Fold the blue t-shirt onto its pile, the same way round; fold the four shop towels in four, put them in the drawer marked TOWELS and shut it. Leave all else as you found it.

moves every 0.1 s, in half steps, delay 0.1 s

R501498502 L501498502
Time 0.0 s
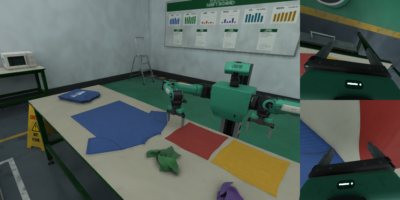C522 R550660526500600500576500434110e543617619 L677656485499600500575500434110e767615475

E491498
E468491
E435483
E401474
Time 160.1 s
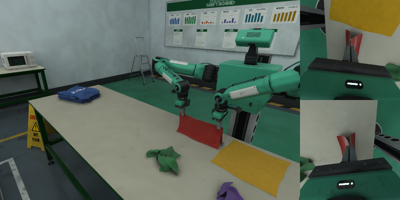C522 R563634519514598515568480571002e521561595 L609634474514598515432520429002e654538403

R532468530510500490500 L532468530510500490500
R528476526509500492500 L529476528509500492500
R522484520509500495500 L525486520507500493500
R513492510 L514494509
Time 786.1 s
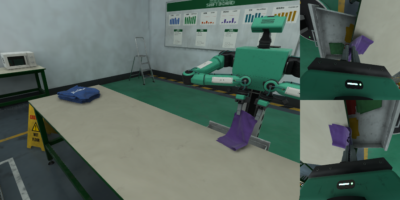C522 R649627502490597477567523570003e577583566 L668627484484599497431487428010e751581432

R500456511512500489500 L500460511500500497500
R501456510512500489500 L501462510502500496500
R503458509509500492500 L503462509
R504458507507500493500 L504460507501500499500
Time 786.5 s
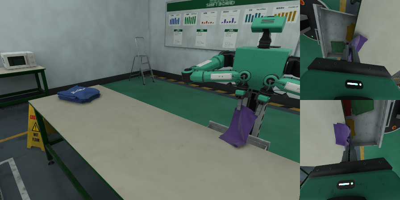C522 R649618504497599485569513571003e576579566 L668619485486599498431489428010e748578431

R507456507506500494500 L507460510503500497500
R507456507504500496500 L507460510
R507456510503500497500 L508460509503500497500
R508458512503500497500e497472494 L508460509
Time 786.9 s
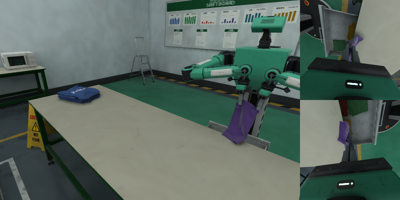C522 R650609505500599488569508572003e576575565 L669611487488599500431492428010e746574430

R511462512503500497500e493456496 L511464512503502497500
R511466512504500496500e494454497 L512470513504502496500
R510474513504500496500e493466501 L510476513504500496500
R508484512504500496500 L508484512502500496500
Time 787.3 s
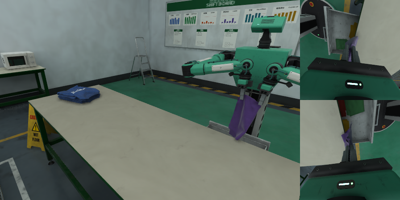C522 R652602507502600491569505572003e575566564 L671605488489599503431495428010e745571430

R507504510 L505502509502500496500
R504518504502500496500 L503518506503500497500e504502502
R503538503502500496500 L501538504503500497500e510516502
R501548504503500497500 L503548503503500497500
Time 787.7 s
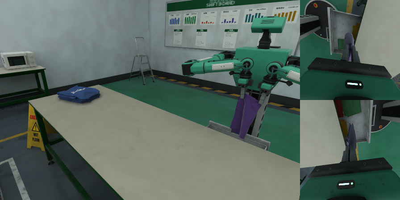C522 R653604508505600493569502572003e575568564 L672607489492600505431498428010e746572430

R501554504 L503552503
R501552504501500499500 L501552504501500499500
R501552504 L500552503
R501552504 L500554503
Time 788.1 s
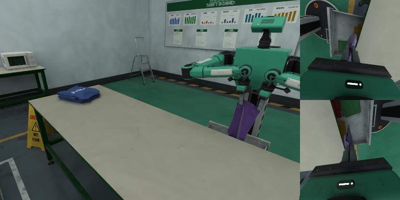C522 R653617509506600494569500572003e576575566 L672620490494600507430500428010e748578431

R500552503 L500552503
R500552503 L500552503
R501548501 L500546503
R501542501 L500542503
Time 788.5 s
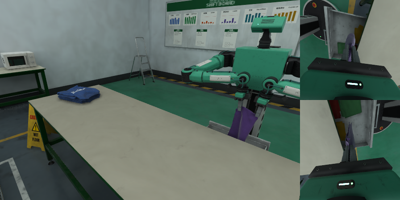C522 R653629508506600494569500572003e576582568 L672631490494600507430500428010e750584433

R501532504 L500532503
R500522503 L501524501
R500510503
L500502503
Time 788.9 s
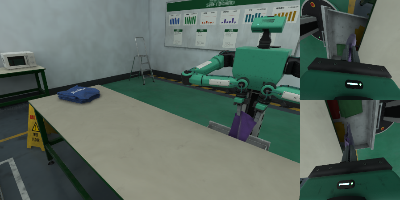C522 R653634509506600494569500572003e577585569 L672636490494600506430500428010e751587433

hold
hold
hold
R501500501
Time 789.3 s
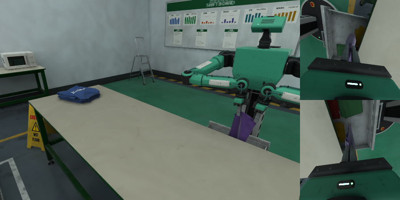C522 R653634509506600494569500572003e577585569 L672637490494600506430500428010e750587433

hold
hold
R500498503
hold
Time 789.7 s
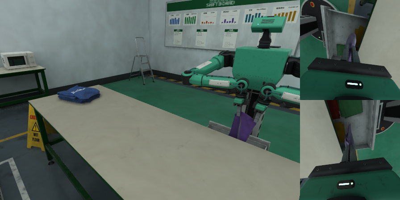C522 R653634509506600494569500572003e577585569 L672637490494600506430500428010e750587433

hold
hold
L501498501
hold
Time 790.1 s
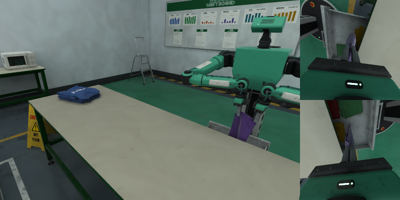C522 R653634509506600494569500572003e577585569 L672637490494600506430500428010e750587433

hold
hold
hold
hold
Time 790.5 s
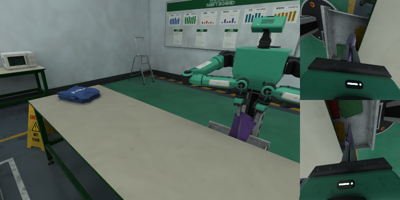C522 R653634509506600494569500572003e577585569 L672637490494600506430500428010e751587433

hold
R499500496 L497498494
R496504487 L493500487
R493510479 L492502480
R492514474 L494506476
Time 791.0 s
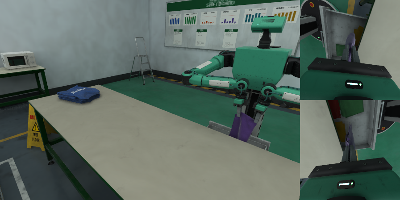C522 R652636505506600494569500572003e577585568 L671637486494600506430500428009e751587433

R494520476 L494514476
R499524482 L499522482
R507526499502500496500 L506526497503500497500
R515524513504500496500 L515526513504500496500
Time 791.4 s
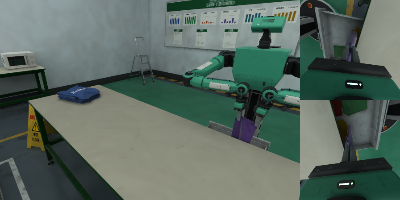C522 R652641502507600495569498572003e579588567 L671641483495600507430502428009e754588434

R518524522506500494500 L518526522506500494500
R521524525506500494500 L521524525506500494500
R521524525506500494500 L521524525506500494500
R522524523506500494500 L522522523506500494500
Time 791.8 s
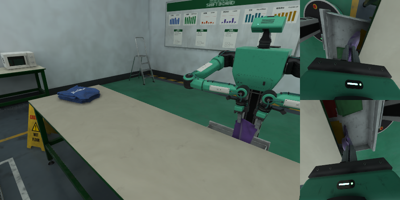C522 R656647507511599500569492572003e580592568 L676648488499599512431508428009e755591435

R521522522504500493500 L521522522506500494500
R521522525504500493500 L519522523506500494500
R521522525506500494500 L519524523506500494500e501508504
R519524523506500494500 L521524525506500494500
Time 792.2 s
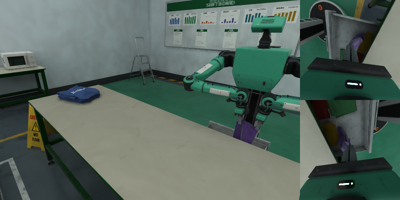C522 R661652511516599504569486572003e581597570 L680653492503599517431514429003e756593436

R519524520506500494500 L521524522506500494500
R519524523507500493500 L521524522506500494500
R519524523507500493500 L518524522506500494500
R518526522507500493500 L518526522506500494500
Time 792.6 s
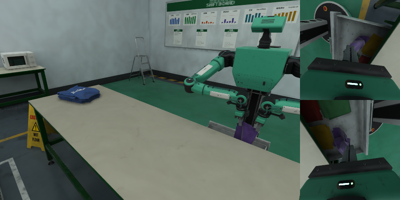C522 R664657515520598508568480571003e583601571 L684658496507598520432519429003e758596437

R519526520506500494500 L518526522506500492500
R519526520506500494500 L518526522506500492500
R518526522506500494500e506514506 L516526520507500493500
R516526520507500493500 L518526519506500494500
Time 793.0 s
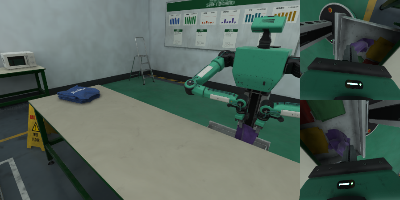C522 R669664519524596513567473570003e585605572 L688665501512596526433527431003e758600439

R518526519507500493500 L519526520507500493500
R519528520506500492500 L518526519507500493500
R516528520506500492500 L518528519507500493500
R516528520507500493500 L516528520507500493500
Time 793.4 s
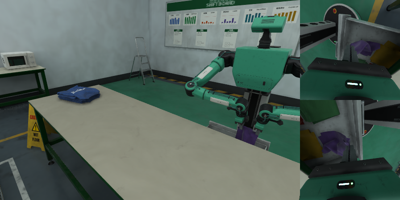C522 R672670523530594518565466568003e586609575 L692671504517594531435534432003e759603440

R515526519507500493500 L515526519507500493500
R517528517507500493500 L515528519507500493500
R514528517506500494500 L515528519506500494500
R515528519506500494500 L514528517506500494500
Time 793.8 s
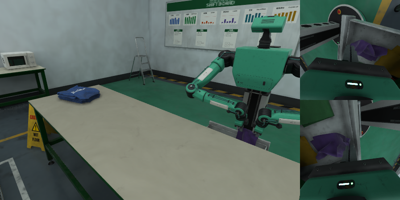C522 R675676527534591523563460566003e589614576 L695677508521591535436540434003e760606442

R514530517507500493500 L514530515507500493500
R514530515507500493500 L514530515507500493500
R512528513506500494500 L511528514506500494500
R508526512504502496500 L508524512504500496500
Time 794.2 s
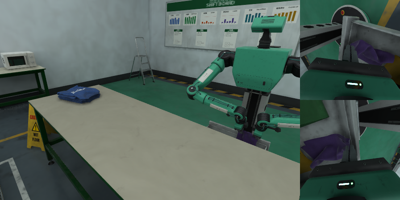C522 R678683529538588528561454564003e591618578 L697684511525588540438546436003e760610444

R505520509504500496500 L507520507504500496500
R503514506 L504514504
R503506503 L501506504
L500500503
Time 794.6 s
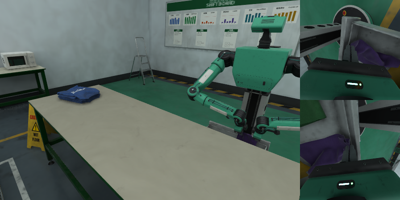C522 R679686530539587529561452563003e593620579 L698686511527587541439548437003e760611446

hold
hold
R494500497497500503500 L494500497497500503500
R489504491494500506500 L489502491494500506500
R482506487490500510500 L481504485490500510500
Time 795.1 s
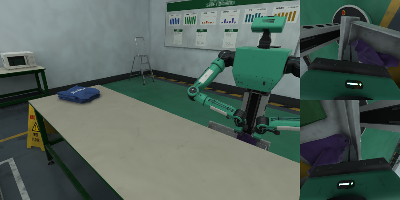C522 R678686529537589527562454564003e592619578 L697687510525589539438546436003e759611445

R479508484485500514500 L476506481485500514500
R476508481483500514500 L474506478484500515500e492492494
R475508480483500514500 L474508478484500515500
R472508479484500515500e490486493 L472508479485500514500
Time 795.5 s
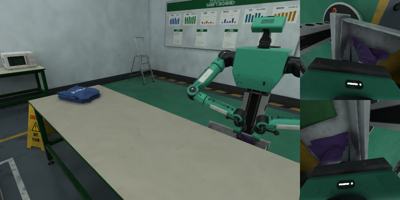C522 R673688525529594517565468569003e591617578 L691688505515594529434532432003e758610445

R472508479484500515500 L472508479485498514500
R474508478484500515500 L472508479484498515500
R472510479484500515500 L472510479484500515500
R472510479484500515500 L472510479484500515500
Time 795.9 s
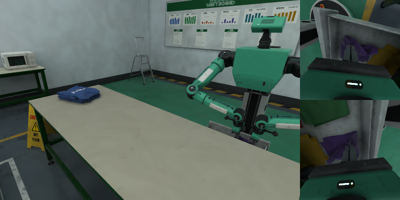C522 R666690519516599504568485572003e590615577 L685691500504598518431515429003e758610445

R472510479484500515500 L472512479484500515500
R472512479484500515500 L474512478484500515500
R475514480484500515500 L475514480484500515500
R477516478484500515500 L477514478483500517500
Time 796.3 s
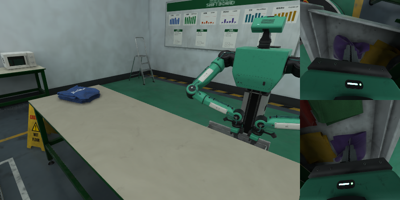C522 R660694514506600493569501572003e589615577 L679694495493600506430500428003e757612446

R479516478484500515500 L479516478484498515500
R482518481485500514500 L482518481485498514500
R486522483487500512500 L486522483485500514500
R492524483488500511500 L492524483487500512500
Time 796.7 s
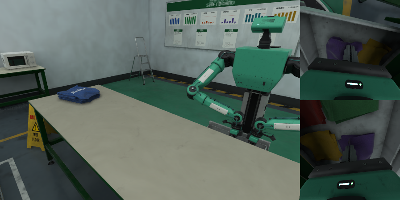C522 R657698510496599483568515571003e591617577 L675698491483598496431485429003e758614447

R498526486490500510500 L499528484490500510500
R502526487491500508500 L502526487493500507500
R504524490494500506500e514508489 L503524489494500506500
R504518493497500503500 L504518493
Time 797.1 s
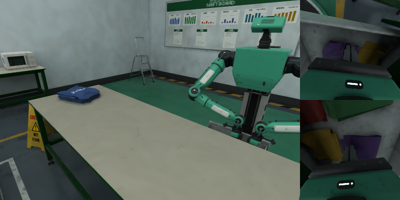C522 R657704507491597479568522570003e594619575 L676704488479597491432479430003e760616449

R503512494497500503500 L504512496497500503500
hold
L500500500
hold
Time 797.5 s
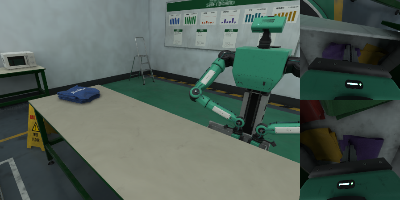C522 R657705506490597478567523570003e595620574 L676705487478597490432478430003e761616449

hold
R501484504503500497500 L501484504503500497500
R503466506506500494500 L505468509506500494500
R505448509509500492500 L508450512509500492500e493474481
R507436513512500489500 L511438517510500490500
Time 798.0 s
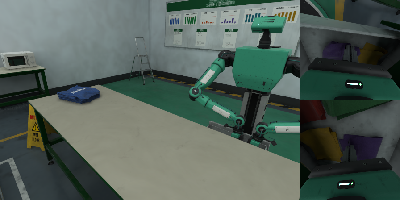C522 R658699507494598481568518571003e593617574 L677699488481598494432483429003e761613447

R509428516512500489500 L512430519510500488500
R512428516512500489500 L514428517510500488500
R512428516512500489500 L512428516512502489500
R511428514512500489500e479468492 L511428514512502489500
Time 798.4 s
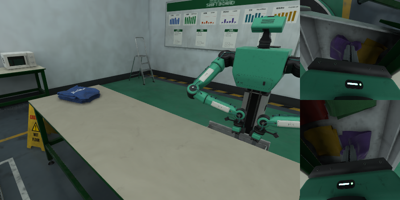C522 R660685510501599489569507572003e588612574 L679686491488599501431492428003e761607443

R508428512509500492500e480466491 L510428513509500492500
R505428509 L505426509504500496500
R503426509 L504426507
R504426507501500499500 L504428507
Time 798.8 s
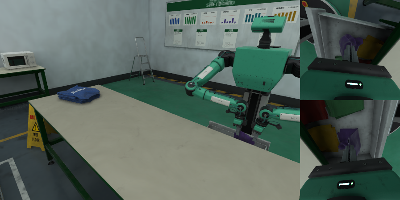C522 R661668512506600493569501572003e585605572 L681669493493600506431499428003e760601440

R503428506 L501426504
R500428503 L500426503e488468484
R499428501 L499428501e485466484
R497426500 L497428500
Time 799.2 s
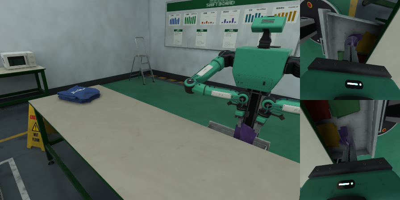C522 R661653513506600494569500572003e582599570 L681654494493600506431499428003e759595437

R494426497 L496428498
R492428494 L493428496
R492428494 L490428496
R490428493e490456487 L489428494
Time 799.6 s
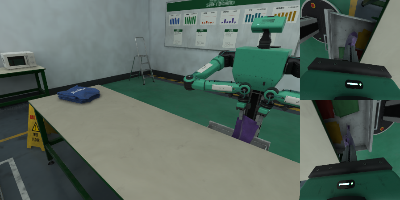C522 R660637511506600494569500572003e580591567 L679638493493600506431499428003e756588434

R489428491e490454487 L490426493
R489426491499502501500 L490426493
R489426494 L490428493497500500500
R489428494499500501500 L487428493
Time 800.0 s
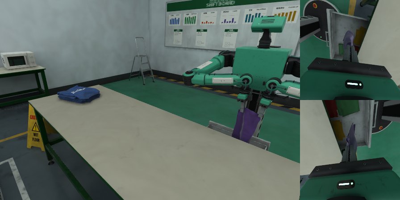C522 R658624510506600493570501572003e578582564 L677625491493600506431499428003e753581432

R487428493497500503500 L487428493499500501500
R486428488497500503500 L486428491497500503500
R485430487497500503500 L485430487
R482432484497500503500e494452494 L482430484497500503500
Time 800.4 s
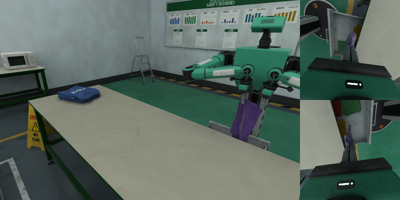C522 R654607507504600491569504572003e577572562 L674608488491600504431497428003e749573430

R477430478496500504500e490426498 L478430480496500504500
R472430474496500504500e489422503 L474432475494500506500
R468446469494500506500e494446503 L468448469494500506500e489468497
R464468465494500506500 L463468464493500504500
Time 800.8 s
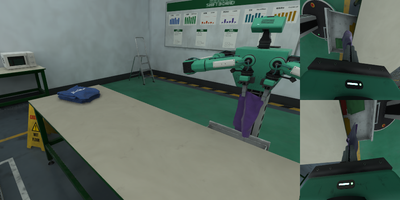C522 R650594502501599489569507572003e576559562 L669595483488599501431492428003e745565429

R459482456493500507500 L457482458493500507500
R452494452493500507500 L453494454493500507500
R449494446493500507500 L448494448493500507500
R448496445493500507500 L445494445493500507500
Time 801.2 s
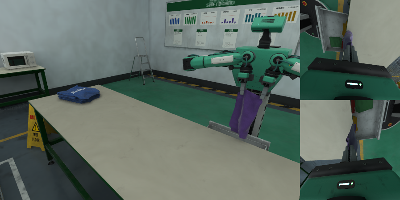C522 R639591490496599484568514571003e576556562 L658592471484599496431486429003e743564429

R446496443491500508500 L446494443491500508500
R448496445490500507500 L448496445491500508500
R449496446490500507500 L448498448491500508500
R449498449491500508500 L449498449491500508500
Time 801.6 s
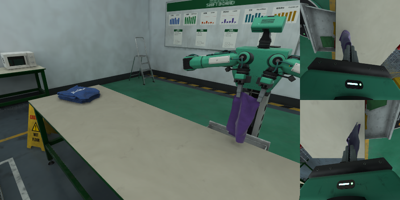C522 R629590479492597479568521571003e576556562 L648591460480598492432480430003e739564430

R449498446491500508500e504492493 L450498448491500508500
R449500446491500508500 L449500446493500510500
R452500446491500508500 L450500448491500508500e480494502
R453500448493500507500 L450500448491500508500
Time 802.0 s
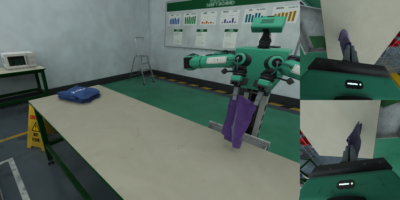C522 R616591466486595473566529569003e577555559 L636592447474596486433472431003e735563430

R450500448493500507500e510512482 L450498448491500508500
R449500449491500508500e510512482 L450500448491500508500
R450502448488500508500 L448502448491500508500
R453502448488500508500 L449502449491498511500
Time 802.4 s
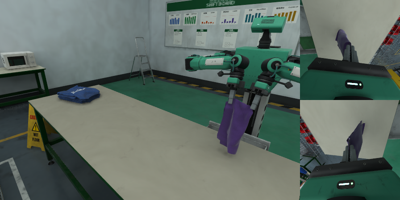C522 R607591455482593469565535568003e580556556 L627592436470593481435465433003e730563431

R455504452491500508500 L454502455493498510500
R460502458493500507500 L460502458491500508500
R470502468494500506500 L467502468493500507500
R478500480494500506500 L478502480496500504500
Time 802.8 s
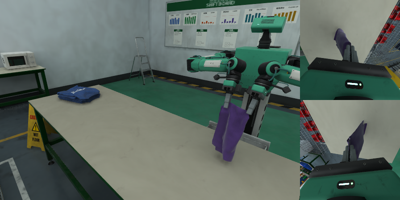C522 R597592444477590464563542566003e582557553 L616593425464590476437458435003e726564432

R489498491 L489498491497500503500
hold
hold
R503498503
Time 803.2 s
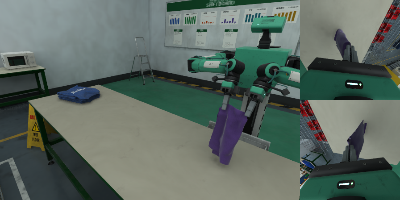C522 R595592443476589462562544565003e583557552 L615593424463590475438456435003e725564432

hold
hold
hold
R503498503
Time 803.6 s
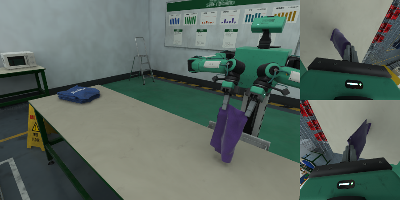C522 R595592443476589463562544565003e583557552 L615593424463590475438456435003e725564432

hold
hold
hold
hold
